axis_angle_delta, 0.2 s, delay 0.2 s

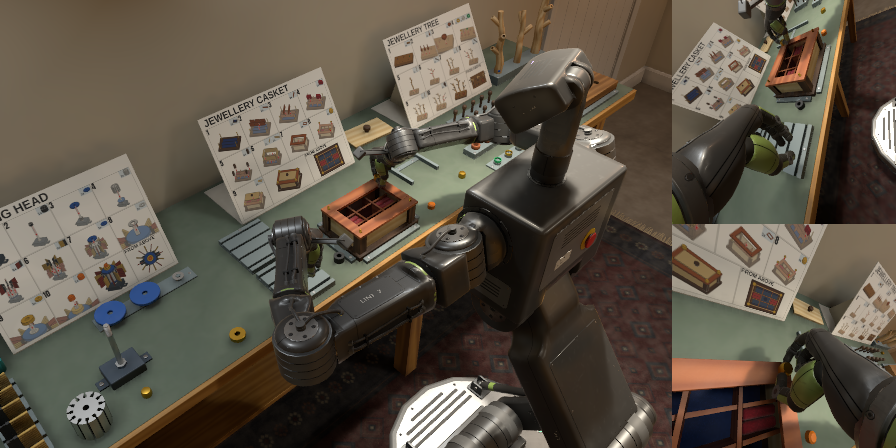R 536 -94 80, 6 1 -100, 87 -48 5, 8, tips 18 31 106, 18 64 108, 7 45 63, -10 43 56, -22 42 51. L 371 279 124, -1 -1 -100, -64 77 0, 13, tips 15 -33 124, 23 -61 125, 6 -61 126, -9 -40 66, -21 -39 59. Base. Camera -391 886 1125, 56 -50 -67, -67 -74 -1

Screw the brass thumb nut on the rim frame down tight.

right position: 0.0 -0.1 0.0; rotation: -0.05 -0.01 1.00 35.7; gripper: 1.5; thumb: 0.0 -0.5 0.1; index: -0.1 0.3 0.0; middle: 0.0 0.0 0.3; ring: 0.0 -0.1 0.2; little: 0.0 0.0 0.0
left position: 0.0 0.0 0.0; rotation: 0.79 -0.49 0.35 0.1; thumb: 0.0 0.1 0.0; index: 0.1 -0.1 0.1; middle: 0.0 0.0 0.0; ring: 0.0 0.0 0.0; little: 0.0 0.0 0.0
base: 0.0 0.0 0.0
